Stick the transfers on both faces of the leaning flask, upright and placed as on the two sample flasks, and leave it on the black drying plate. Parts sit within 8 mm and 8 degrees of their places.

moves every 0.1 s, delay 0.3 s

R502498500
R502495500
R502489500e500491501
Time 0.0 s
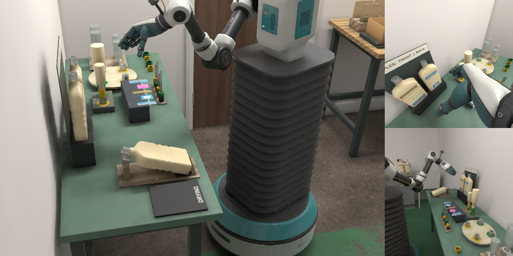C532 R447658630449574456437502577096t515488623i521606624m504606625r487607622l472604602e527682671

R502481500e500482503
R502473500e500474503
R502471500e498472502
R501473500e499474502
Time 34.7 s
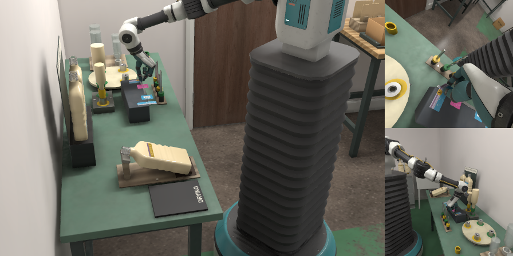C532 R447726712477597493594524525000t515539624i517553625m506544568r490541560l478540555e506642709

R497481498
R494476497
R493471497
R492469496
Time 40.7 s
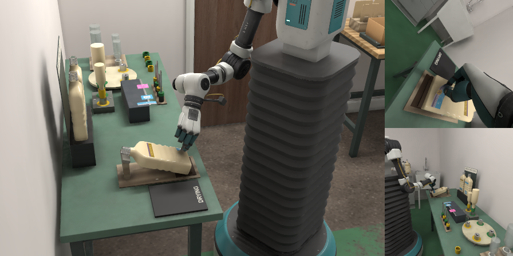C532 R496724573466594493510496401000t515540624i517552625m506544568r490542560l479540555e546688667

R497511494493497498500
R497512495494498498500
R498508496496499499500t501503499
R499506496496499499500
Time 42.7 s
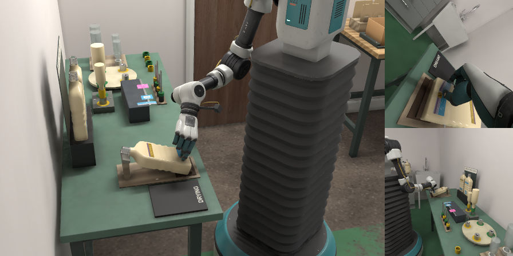C532 R495729568469593481513484402011t515530623i515569625m506543572r490541563l479539558e546688666

R500503497t499480500r500499501
R500504497r500499501
R501504498t499483500i500504500
R502499502502498500500t499487500
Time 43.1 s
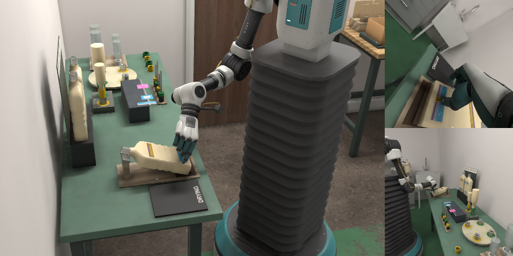C532 R495728566469593481513484402029t516515624i515574626m507543574r490541565l478539559e546688664

R502495508505497501500t499490500
R500495516510496502500t499497500
R498499521513495503500t500511501
R497505515510496503500t500514501
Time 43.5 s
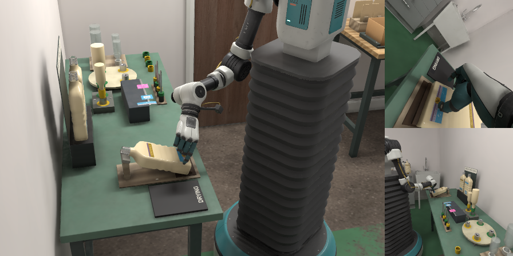C532 R495728567469594484515488402045t515500623i515578625m506543575r490540566l478539559e545688664

R497509506505498502500t501512501
R498507501
R500502501t500503500
R503493502
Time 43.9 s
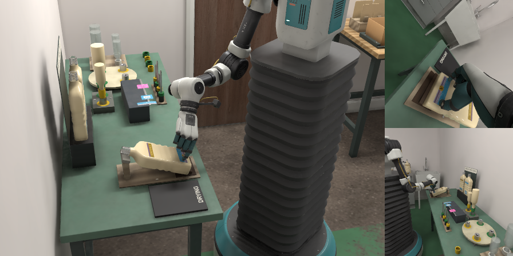C532 R494729573466594494521501402032t515513625i515578625m506543575r490540566l478539559e543688665

R506483502
R508475501
R509478501
R506486500
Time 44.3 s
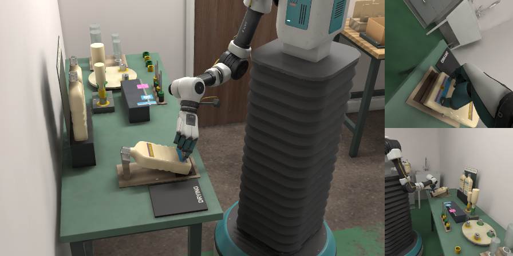C532 R495725574466594495520502402030t515515625i515578625m506543575r490540566l478539559e543688666

R503494500
hold
hold
hold
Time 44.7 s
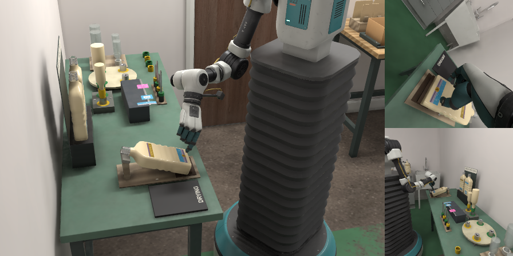C532 R497721575466594495520502402030t515515625i515578625m506543575r490540566l478539559e543688666

Rt500494500i500508499m499501504r500500501
Rt499477499i502526495m498513523r499500513l501499507
Rt499462492i504538489m497546539r497523541l499505528
Rt500461486i506541483m498577529r496566545l495539544
Rt499472485m500573507r498581525l488578522
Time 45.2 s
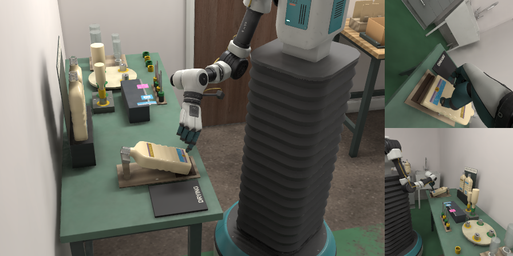C532 R497721575466594495520502402044t514507625i515589624m506545583r490540569l479538561e543688667

Rt500485488m501544493r500561499l492579494
Rt501493493r502527492l499544482
Rr501514493l501514488
R499498499501500499500t501503503i500495505m500495505r500500502l503498502
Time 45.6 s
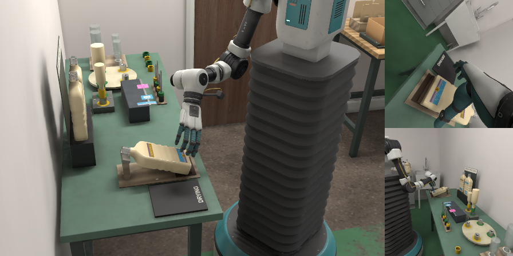C532 R497721575466594495520502402096t514465608i521629608m504629609r487621610l468617592e543688667

R489497495501501494500t500504505m500495505l503498502
R477494491502502489500t500505505i500494505m500494505r500495504l502497503
R466491488504500484500t500505504i500495503m500495503r500498502l501499501
R461488487506498482500t500503502i500498501m500499500r500499501
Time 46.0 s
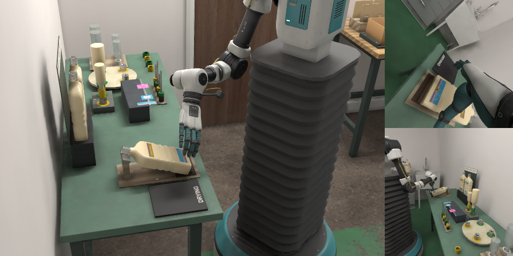C532 R495721574469595496520502402096t515466610i521626611m504627612r488625610l471620590e541687665

R460486487506496483500t500501500i500497502m500499500
R462485489505496485500i500500501m500499501
R464483493502499487500t500501500i500499501m500499501
R468484498500502489500t500502501i500499500
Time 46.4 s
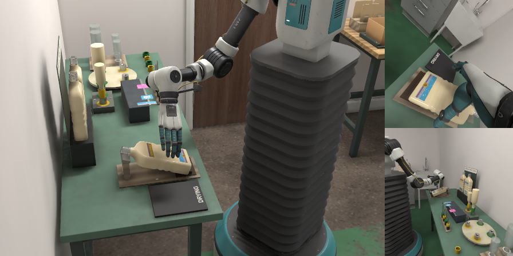C532 R480717569493600502523504403096t515471613i521622614m504623614r488623611l471619591e522678652

R477493501499504493500t500499500i500499500
R487502502499503496500t500500501i500499500m500499500
hold
R500500500t500501500
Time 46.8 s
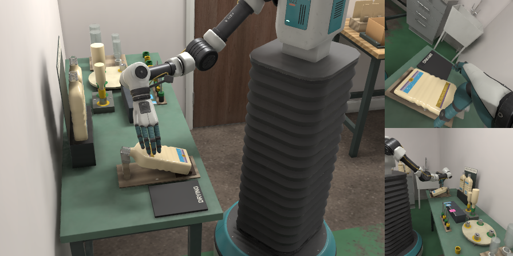C532 R467712568510599503522501403096t515471613i521620615m504622615r488623611l471619591e509666643

Ri500501500m500501500
Ri500502499
R502500500
R503511500499501501500t501500500
R505524501
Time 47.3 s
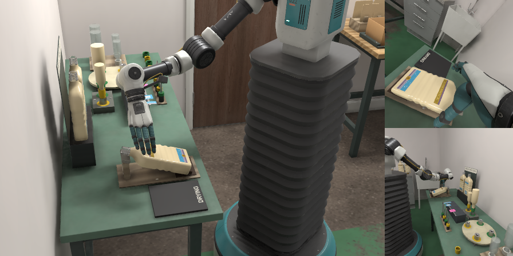C532 R466713568511599503521500402096t514472614i521621615m504622615r488623611l471619591e509665642

R506529501
R506524501t501503502i500497503m500497503r500497502l500497503
R504518501t501505502i500498501m500498500
R503512501t500502502i500495503m500495503r500496503
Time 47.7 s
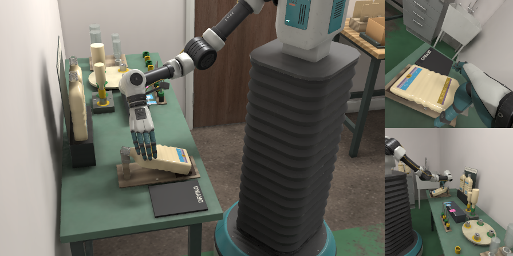C532 R467722568511599502521500402096t515472614i521621614m504622615r488623611l471619591e511666642

R502506500t500503502i500495503m500495503r500496503l500496503
R502503500t500504502i500498501m500499500r500495504l500496504
R502503500t500513505i500494502m500497500r500495503l500496504
R502502500t500503503i500496503m500496503r500495503l501496503
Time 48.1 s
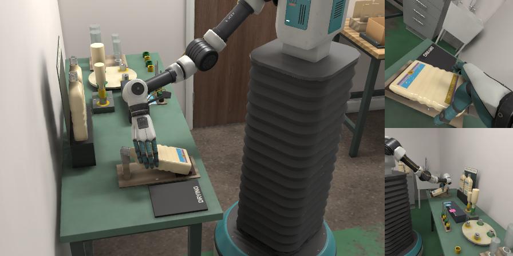C532 R468728568510599502521500402096t515476616i521617617m504618618r488618615l471615594e511667642

R502501500t500499500i500499502m500494505r500495503l501496503
R502501500t500493496i500495504m500493505r500495503l500494504
R502501500t500502500i500499500m500501499r500499501l499500500
R501500500t500510503i500494502m500499500r500496502l500498501
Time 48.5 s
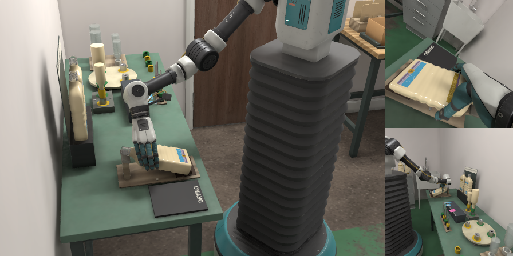C532 R468730568510599502520500402096t515481620i521613620m504613621r488612619l472608600e512667641

Rt500512504
Rt500506502i500498501
hold
Ri500498501r500498500l499500500
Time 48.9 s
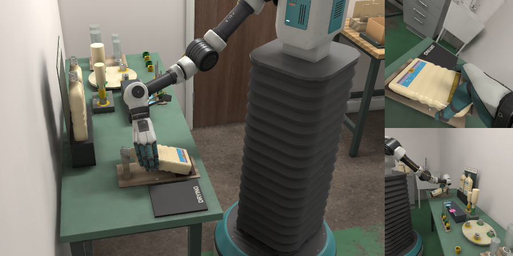C532 R468730568510599502521500402096t515486621i521608622m504611622r488608621l473604602e511667641

Rt501504501i500496501
Rt501505501m500499500
Rt501506502i500496501
Rt501507502
Rt501508502i500496501m500499500
Rt501510503i500495502
R503498499499501500500t501510502m500499500
R506490500t501511502i500494502m500499500r500499501
R508479502497499500500t501512502i500492502
R509470509490494501500i499491503m500498501r500497501
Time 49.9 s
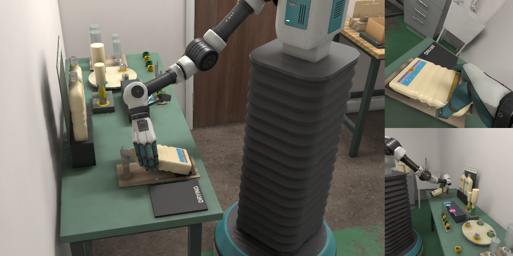C532 R468730568510599502521500402096t515488622i521607622m504609622r488607621l472604603e511667641

R507466516483488503500t501512503r500495501l500499501
R501472520479486504500t499514503i500490503m500497501l500498501
R495476519477486505500t499517503i500489503m500497501r501495501l500497501
R491480517476488506500t499519503i500489503m500497501l500501499
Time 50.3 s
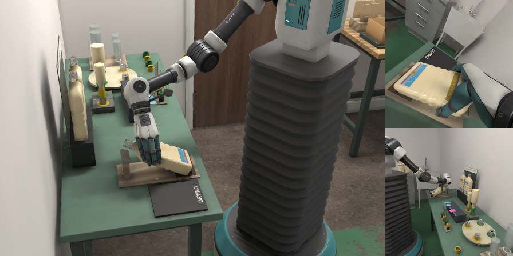C532 R471723570509599494527491404096t516490622i520607623m504607623r487607621l472604602e514671650

R490481515475491508500t500521503i500489503m500497501r500495501l500504498
R490482513475494509500t500522503i500488503m500497501
R489480511474496510500t500523503r500495501
R488477509473498512500t500524503i500487503m500496501l500498501
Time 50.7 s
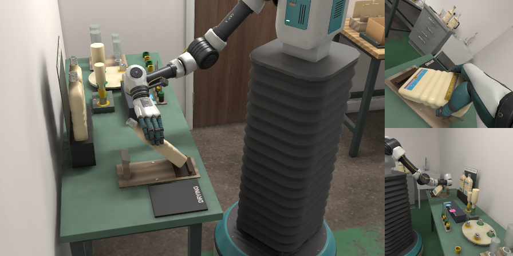C532 R468714577504593462547465419096t515489622i520605624m504605624r488605621l472603603e513672660

R487476509472500513500t500525503i500486503
R487475507473502513500t499527503
R488474506472505513500t499528503i500485503m500495500l500501499
R489474505472507513500t499529503
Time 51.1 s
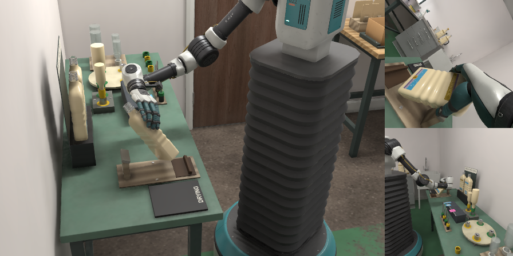C532 R462705580493572431558446439096t515489622i521605624m504605624r488605621l472604602e514673666

R491476505473509512500t499530503i499483504r501494501l500502499
R492475503473511511500t498531502m499494501
R493476503473513510500
R495478503473515509500
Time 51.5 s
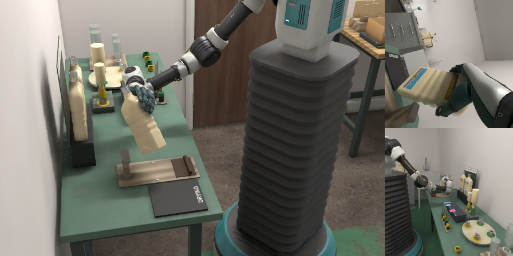C532 R456695582477537410565437457096t516490623i521606623m505605624r488605621l472605602e517675667

R497479503474517507500t497528502i499480504m500492501r501492502l500499501
R500481502474518505500
R502483502475519504500
R503485503476520502500t495528501i499479504m500490501r502490503l500497502
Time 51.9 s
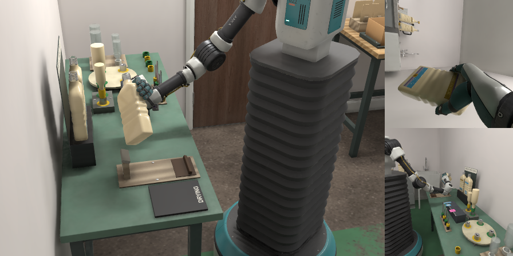C532 R452685583456497410567433469096t517492624i521608623m504607624r487607620l472606601e523679664

R503487504476521500500
R502490506477522498500t494528501r502488503l500498501
R502492508478523497500
R502495511480524496500
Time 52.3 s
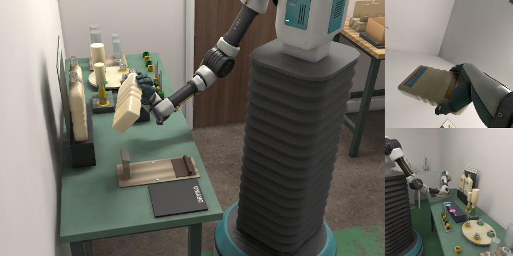C532 R451678585434467432563426476096t517492623i521608623m505607624r487607621l472604602e532684657

R501497513481525494500t492528501r502489503l501498501
R501500514483525493500
R501503515485526492500
R501506516487526490500t491527501i499479505m499491501r503489503l502498501
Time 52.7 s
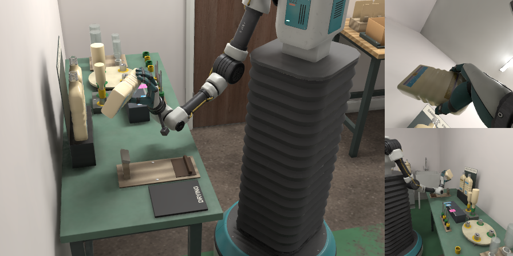C532 R450676591416456470551416480096t518491623i521608623m505607624r487607621l472604602e541686649

R500508517488526488500
R501510518489527487500
R501512518491526486500t491527501r503491502
R502515517493525484500
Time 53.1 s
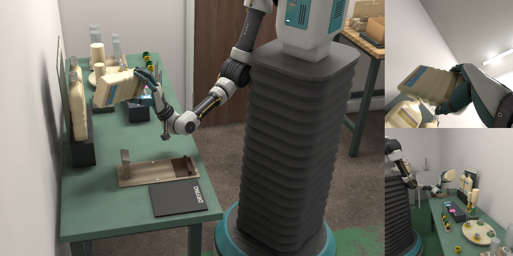C532 R450679599407466512532407483096t517491623i521608623m505607624r487607621l472604602e546686642

R503516516494524482500
R504518516495524481500
R505518515496523480500
R505519513497521478500
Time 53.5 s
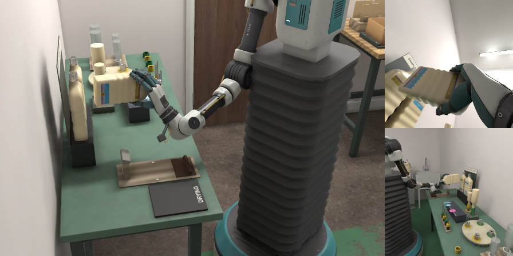C532 R450687608413491549504401488096t515491623i521608623m505607624r488608621l473605602e549685637

R506518511498519477500
R507517510499518475500
R507516508500516474500t494526501i498479504l500498501
R507516507500515473500
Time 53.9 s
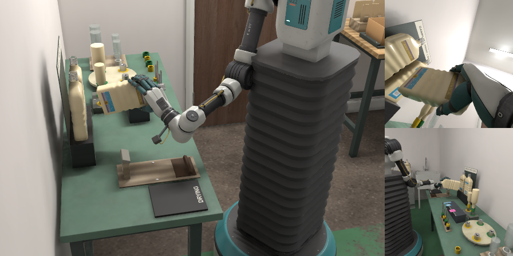C532 R452697615435519574470405498096t514491623i521607623m505607624r488608621l473605602e547683633

R507514506500513473500
R507512504501511472500
R508510503501509471500r503490503l501497502
R508508502501507471500
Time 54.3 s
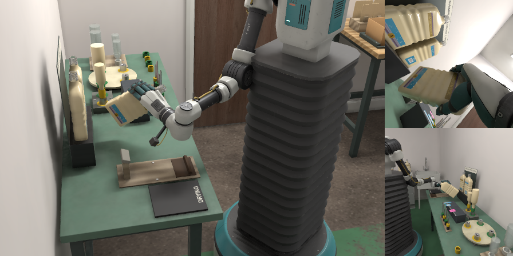C532 R456706619465539585437423509096t515491623i521607623m505607624r488607621l472605602e543682632

R507505501500505471500
R506503501500504470500t493525501r503488503l501498501
R505500500500502471500
R505498501500501475500
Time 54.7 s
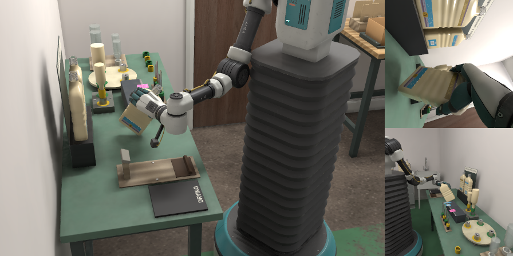C532 R460712620495547588412456518096t515491623i521608623m505607624r488608621l473604602e538680632

R504497500500500481500l500499500
R503497500500499489500
R502497500m500490501r503487503l500501499
Rl500503499
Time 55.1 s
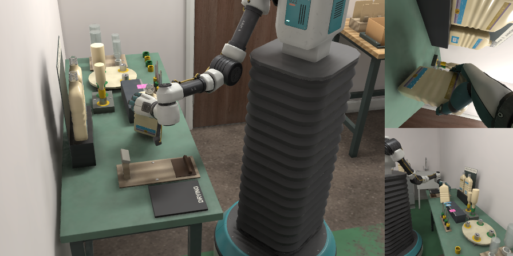C532 R462713620516546588403493521096t515491623i521608623m505607624r488608621l473604602e532678633

hold
hold
Rt494524501m499490501l499499501
hold
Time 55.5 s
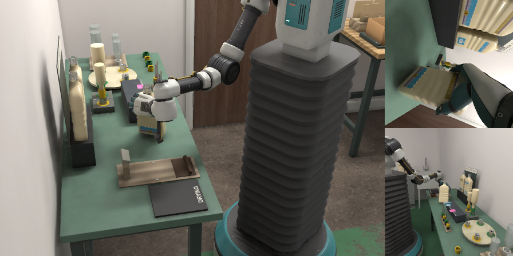C532 R462713620518545588402500520096t515492623i521608623m505607624r488608621l473606601e531678634

R501496501
Ri497479504l500497502
R502497500501501500500
hold
R501497499500500500500
R501496499495498501500
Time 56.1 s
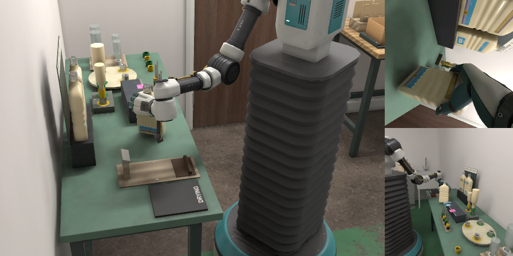C532 R462713621518544588402499521096t516492623i521608623m505607624r488607621l472604602e531678634

R502494499486497502500
R503496499483496502500
R503501499486497502500i498478504r503487503l502499501
R502506499492498501500
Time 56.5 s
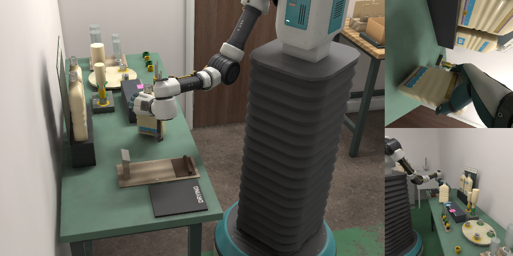C532 R462713620516552584402500519096t516492623i521608623m504607624r488607621l472604602e532679637

R501507499r503484504
R501505499
hold
Rt493525501r504486503
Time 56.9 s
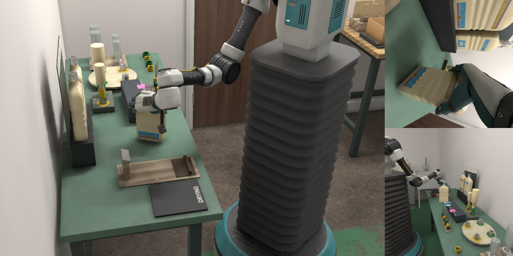C532 R463715620512564576401501515096t516491623i521608623m504607624r488607621l473604602e533681642

hold
hold
R503502501t497512502i499489503m500495501r502493502l501499501
Rt501500500i501500500m501500500r500500501l500499500
Rt500498500i500502499m500502499r500502499l500502499
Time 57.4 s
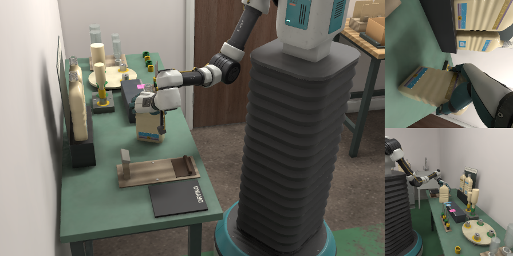C532 R462715620512564576401501515096t515491623i521608623m504607624r488607621l472605602e532681642

Rt501497499i500504497m500504497r501503498l500504497
Rt501492498i500510494m500507495r501509494l500509493
Rt501482490i500514490m500516489r501514490l500510492
Rt499484491i500511493m500511493r500510493l499510492
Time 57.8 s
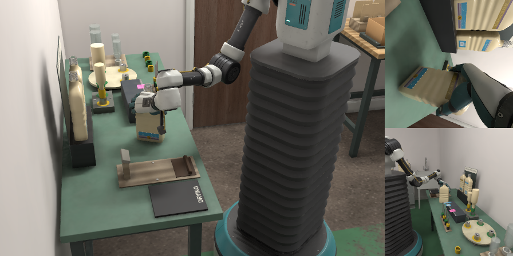C532 R462716620512564576401500515096t514488623i521610622m504609623r487611620l472606601e533681642

Rt500490493i500503498m500505498r500504497
Rt500497497
hold
R501494495t500501500
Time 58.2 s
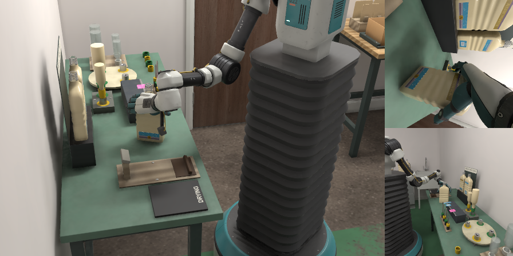C532 R463716620512563576401501515096t515472615i521623613m504623614r488623611l472618592e533681642

R499487486
R498480478
R497477474
R497478476
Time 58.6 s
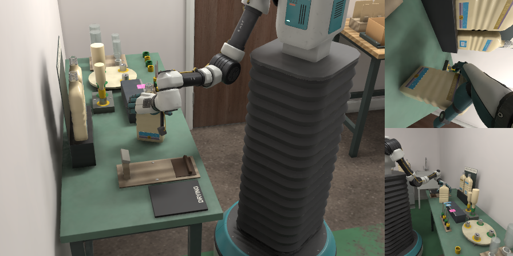C532 R463715619512563576401501515096t515472614i521622614m504622616r488623611l471619591e532680640

R498482481
R499488488
R501494495
hold
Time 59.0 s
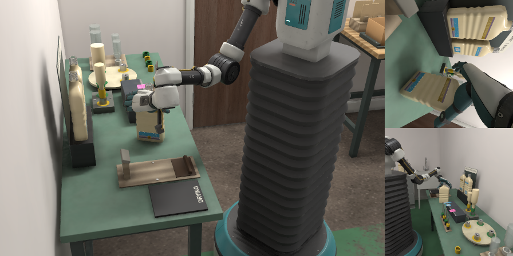C532 R461706608513563576401501515096t515472614i521622614m504622616r488623611l471619591e530676631

hold
hold
R494487499500503507500
R487475500500507515500
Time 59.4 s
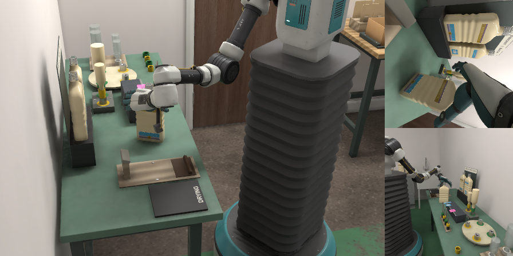C532 R461705606513563576401501515096t515472614i521622614m504622616r488623611l471619591e530675629

R481462503501510524500
R478456509502512529500
R477451514503513533500
R479450518504512535500
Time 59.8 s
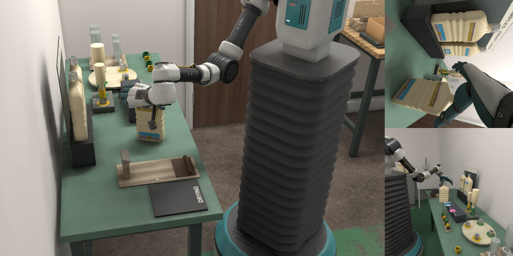C532 R455697607507565576405482524096t515472614i521622614m504622616r488623611l471619591e529673627

R482448520505511535500
R485446522505511536500
R490447523506510535500
R493446525508509536500
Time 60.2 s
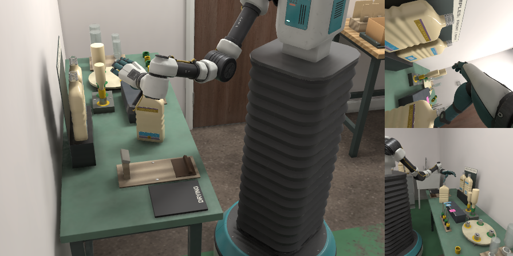C532 R445676614489560579430439537096t515472614i521622614m504622616r488623611l471619591e526670624

R497448526511508535500
R500449526512508535500
R503451527514507534500
R506453527516506533500
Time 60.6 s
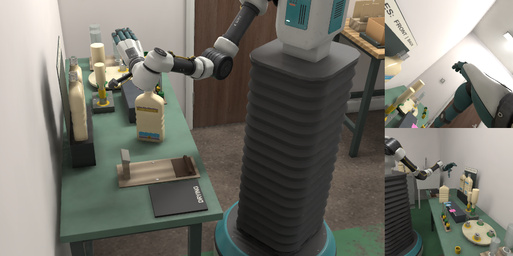C532 R441654624474541587475410535096t515472614i521622614m504622616r488623611l471619591e523668626

R509457527519505532500
R511461526522505531500
R513466525524505529500
R514470524526504526500
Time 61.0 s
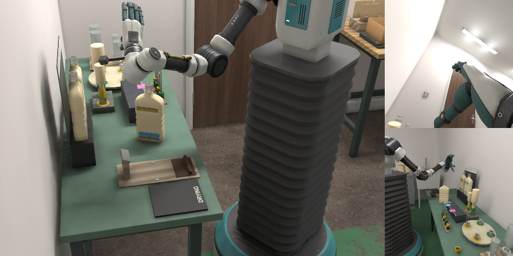C532 R442633636470506595523404514096t515472614i521622614m504622616r488623611l471619591e518669632

R514475521528503524500
R514479519530502522500
R513484516532500520500
R513488512533499518500
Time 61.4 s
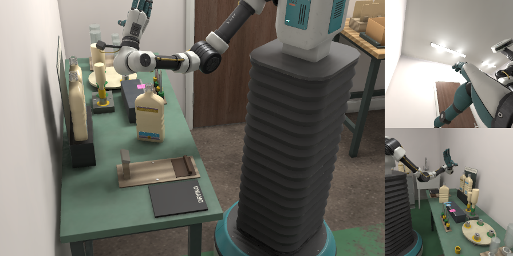C532 R448619645481461590558422478096t515472614i521622614m504622616r488623611l471619591e513670647

R512493508533498515500
R511496504534498513500
R509500501536497510500
R508504498536495508500
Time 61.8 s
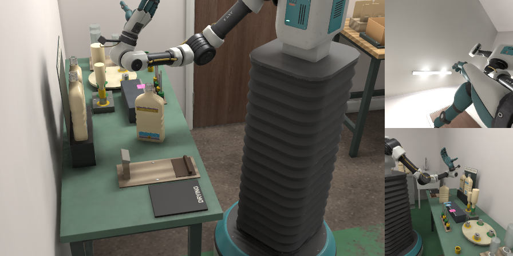C532 R453613650496421561575457450096t515472614i521622614m504622616r488623611l471619591e510669666

R507509495536494505500
R507513492536494503500
R506519490537494501500
R505524488536493498500
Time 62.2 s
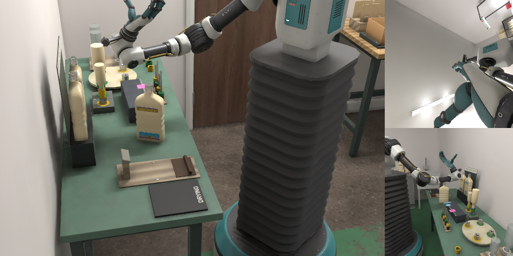C532 R456615647504401513582495443096t515472614i521622614m504622616r488623611l471619591e509664685

R504530487536493496500
R504534487536494494500
R504539488536495492500
R504543489536495490500
